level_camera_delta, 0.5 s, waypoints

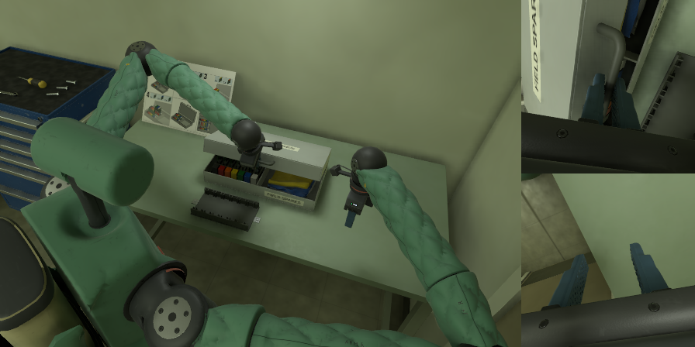R 295 803 687, 0 100 0, 46 0 89, 50. L 13 809 932, 16 88 45, -29 48 -83, 10. Base. Camera 1835, 2 68 73, 100 -3 0

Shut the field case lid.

R500500500 L494556479508501498498 B500500500
